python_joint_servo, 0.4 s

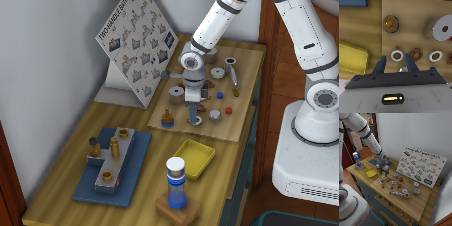R joints -2 21 131 0 28 -8, 447 12 52, 1 0 -100, 18 -98 0, 53. Torso joints 492. Camera 106 1329 1230, 23 -72 -65, -96 -28 -3
arm.servo_j([-0.033, 0.361, 2.287, -0.004, 0.487, -0.146])
arm.gripper.move(0.053)
torso.move(0.492)

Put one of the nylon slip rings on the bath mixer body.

arm.servo_j([-0.022, 0.391, 2.301, -0.004, 0.443, -0.157])
